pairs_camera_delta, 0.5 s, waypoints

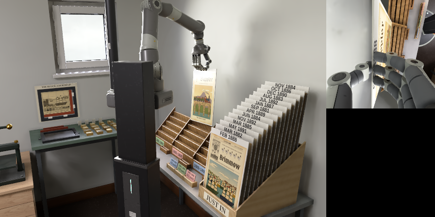R 271 -268 1957, 15 97 20, -88 23 -41, 0, tips 0 -26 176, 30 -6 165, 0 -6 165, -30 -6 165. Base. Camera 820, -3 -97 -23

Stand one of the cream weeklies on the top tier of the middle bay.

position x=-7 y=+12 z=+13 rotation rx=+1.1 ry=+0.2 rz=-2.5 thumb thumb_x=+0 thumb_y=+28 thumb_z=-12 index index_x=+0 index_y=-13 index_z=-10 middle middle_x=+0 middle_y=-13 middle_z=-10 ring ring_x=+0 ring_y=-13 ring_z=-10
